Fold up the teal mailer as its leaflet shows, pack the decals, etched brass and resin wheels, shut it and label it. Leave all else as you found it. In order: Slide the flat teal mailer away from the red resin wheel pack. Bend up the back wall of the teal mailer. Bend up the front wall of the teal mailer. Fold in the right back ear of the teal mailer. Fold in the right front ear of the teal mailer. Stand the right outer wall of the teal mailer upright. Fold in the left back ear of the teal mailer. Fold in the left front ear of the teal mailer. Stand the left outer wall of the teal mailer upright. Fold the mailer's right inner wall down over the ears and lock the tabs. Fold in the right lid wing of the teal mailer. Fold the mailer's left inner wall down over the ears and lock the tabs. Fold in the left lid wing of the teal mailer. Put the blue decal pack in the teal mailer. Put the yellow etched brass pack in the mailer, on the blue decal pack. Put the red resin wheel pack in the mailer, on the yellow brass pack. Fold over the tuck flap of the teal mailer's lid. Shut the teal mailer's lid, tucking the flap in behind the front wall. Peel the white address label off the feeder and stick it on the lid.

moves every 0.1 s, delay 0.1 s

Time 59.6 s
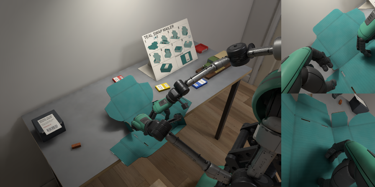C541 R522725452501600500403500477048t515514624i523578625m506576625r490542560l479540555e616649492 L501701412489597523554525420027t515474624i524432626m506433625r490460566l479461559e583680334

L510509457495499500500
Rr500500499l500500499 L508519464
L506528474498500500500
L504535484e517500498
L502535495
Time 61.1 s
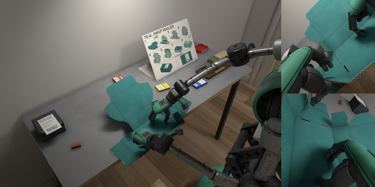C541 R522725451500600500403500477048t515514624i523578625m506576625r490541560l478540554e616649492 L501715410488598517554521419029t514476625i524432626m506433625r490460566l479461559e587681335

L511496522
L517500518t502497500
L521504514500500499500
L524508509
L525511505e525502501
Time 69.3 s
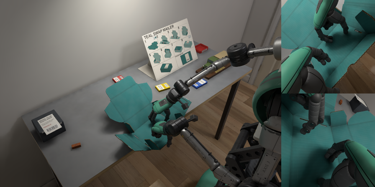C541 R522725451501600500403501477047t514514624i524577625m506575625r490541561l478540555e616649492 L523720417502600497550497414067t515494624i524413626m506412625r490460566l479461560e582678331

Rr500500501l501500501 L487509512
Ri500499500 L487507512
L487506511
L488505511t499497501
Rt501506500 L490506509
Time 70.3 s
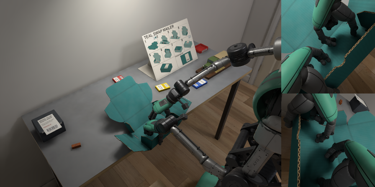C541 R522725451501600500403500477047t514515624i524578625m506576625r490541561l479540555e616649492 L515726425501600498550498413066t515494625i524415626m506413625r490460566l479461560e577680340

L498509500t501493500i499501500m500504500r500500497l500499498
Lt501494500l501500497
Lt501496500i500499500m500502500r500500497l501500497
Lt500499500i500498500m500499500r500500497l500500497
L498510499t500499500
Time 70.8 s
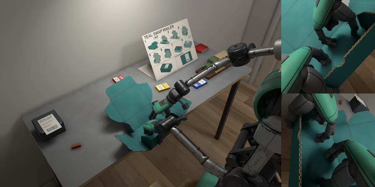C541 R522725451500600500403500477047t514515624i524578625m506576625r490541561l479540555e616649492 L515726425500600499550499413065t515495624i524416625m506415625r490460563l479461556e577680339

L498512500t500500501i500497500r500499499l500499499
L498513499l500499501
L499515499t500499500r500499501
Lt500499500r500500502l500500502
Lm500498501
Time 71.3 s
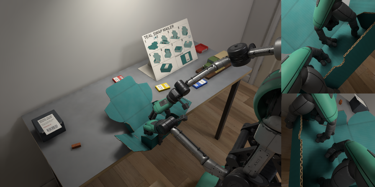C541 R522725451500600500403500477047t514516624i524579625m506576625r490541561l479540555e616650492 L515726426499600500550501413066t515497624i524417625m506416624r490459563l479460557e577680339

hold
Li500495501r500500501
Ll500501501
Re506512497
Re510519494
Re512523492 Lt500499500
Re512523490
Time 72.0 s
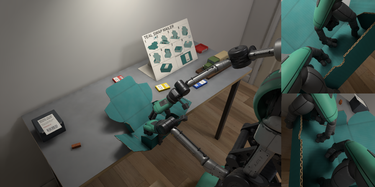C541 R522725451500600500403500477047t514516624i524579625m506576625r490541561l479540555e619654491 L515726426499600501550501413066t515497624i524417625m506416625r491460564l478461558e577680339

Re511519491 Lr500500501
hold
hold
hold
R501503502
R502492501
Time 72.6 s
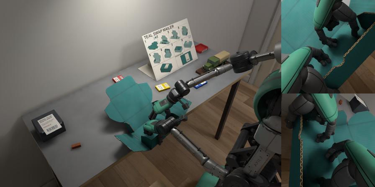C541 R522725451500600500403500477046t514516624i524579625m506576625r490541561l479540555e621658489 L515726426499600501550501413066t515497624i524417625m506416625r491460565l478461558e577680339

R501479500500501501500t501502500
R501470498500503502500t500494501i500503501m500504501r500500502l500499502
R503465498499507503500t500488501i500509501m500509501
R504462498499510503500t500495500i500502500m500503500
R506461502498513504500t500494500i500505500m500505500r500500502l501500502
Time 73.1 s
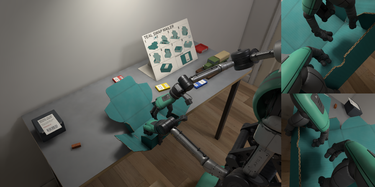C541 R525712450497600500401497484055t515512625i524582626m506582625r490541562l478539557e625656494 L514726426499600501550501413066t515498624i524418625m506416625r491460565l478461558e577680339

R508465506496515503500t500492500i500508500m500508500r500500502
R510473514494516501500t500485500i500514500m500514500r500500502
R511481521492516500500t500482500i500517500m500517500r500500502l500500502e516498514
R512488527490515498500t500483498i499513499m500517500
R512492530489515497500i499508499r500499501
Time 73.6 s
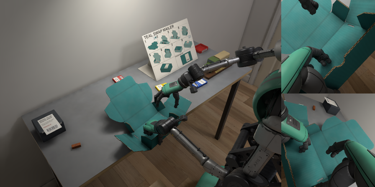C541 R531696456492599492401493512089t515495625i524599626m506598625r490541565l479539559e633656501 L514726426499600501550501413066t515498624i524418625m506416625r491460565l478461558e577680339

R512495531489515497500i500504499
R513495531489515497500
R512497531489514497500
R511500531488514498500
R509506530487514499500
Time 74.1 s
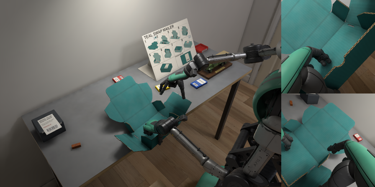C541 R538693470491596475407501538096t515488623i524604625m506606625r490540566l478539560e645656506 L514726426499600501550501413066t515498624i524418625m506416625r491460565l478461558e577680339

R508513530486513499500
R506520529486512499500
R504524529486512500500e520502503
R504526529485512501500
R504526529485512502500
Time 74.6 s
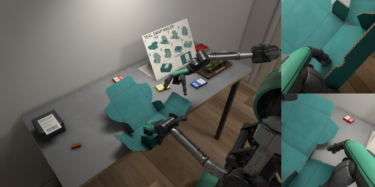C541 R543700484482587454418513556096t515488623i524604625m506606625r490540566l478539560e656658508 L514726426499600501550501413066t515498624i524418625m506416625r491460565l478461558e577680339

R505526528485511501500
R503525525486511502500
R496522510490507506500
R488519494493503509500
R483513485490500506500
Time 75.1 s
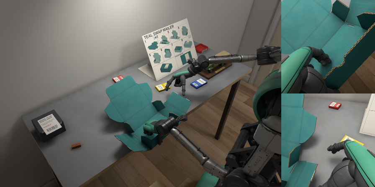C541 R544711493468573440427521565096t515488623i524604625m506606625r490540566l478539560e661662505 L514726426499600501550501413066t515498624i524418625m506416625r491460565l478461558e577680339

R483509486486500501500
R484504489483499498500
R486502490482499496500
R486501491482500495500
R484502491482500495500
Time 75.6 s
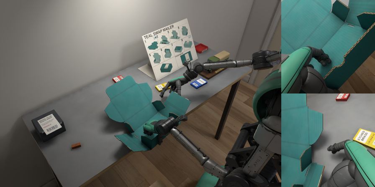C541 R536713485468552420427540555096t515488623i524604625m506606625r490540566l478539560e652665501 L514726426499600501550501413066t515498624i524418625m506416625r491460565l478461558e577680339

R480504490483499497500
R477506488484499499500
R475508488486499500500
R476509488487499501500
R482505485491500503500t501501500
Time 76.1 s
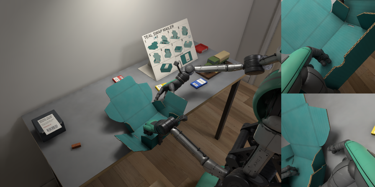C541 R527714479471530409426553541096t514487623i524604625m506606625r490540566l478539560e637667492 L514726426499600501550501413066t515498624i524417625m506416625r491460565l478461558e577680339

R489499483496502505500
R498494483502502507500
R504491483505502509500
R508490484506502508500i500502499
R509492485505502506500t501501501i501500500m500498500e524504506
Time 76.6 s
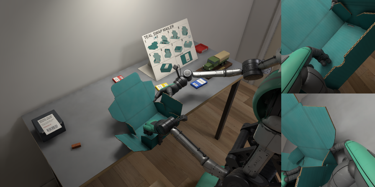C541 R525711471466525409421545542096t515488623i523605625m506606625r490540566l478539560e644672490 L514726426499600501550501413066t515498624i524418625m506416625r491460565l478461558e577680339

R507494488503501504500t501502501
R505496491502500503500t501504501i502498501m500496500
R504499492502501502500t501504501i502497501
R503501493502503501500m500496500
R500501493503507501500i500498500m500495500
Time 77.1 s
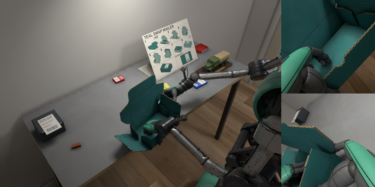C541 R529709465461528412420537548096t516493624i525602625m506606625r490540566l478539560e651672491 L514726426499600501550501413066t515498624i524417625m506416625r491460565l478461558e577680339

R498502492505510501500t500501500i500498500m500494500
R497502491506512501500t499501500m500493501
R497502490506512501500t499502501i499499500m501496501
R496504491507512502500t498501501i499498500m501493501
R496506491509511504500t498502501m501496501
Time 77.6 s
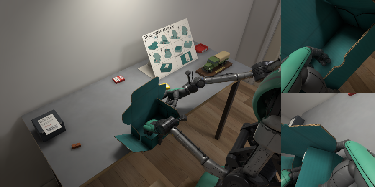C541 R528709463446535423429531564094t516494625i524601625m506605625r490540566l478539560e656677486 L514726426499600501550501413066t515498624i524418625m506416625r491460565l478461558e577680339

R497508493512510505500t499507501i500496501m500495501r500500499l501500499
R498508494512508506500t499513502i500494502m500493501r500500497l501500497
R498507496508505504500t498517501i500491502m500491500
Rt498517501m500491500r500500497
Rt497517501i500491502r500500497l501500497
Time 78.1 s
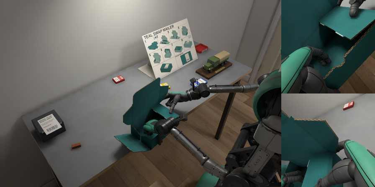C541 R528711462434540437436515576083t520502627i523599626m506601625r490540563l479539557e659683473 L514726426499600501550501413067t515498624i524417625m506416625r491460565l478461558e577680339

Rt496511500
Rt495503500i500495501m500496501r500500497
R498504497502503499500t494500500i500497501l500500499
R499503497504509498500t494494499i501499500m500499500r500500501l500500501e504510466
R502503497505514496500t494487498i501503499m500501499r500500502
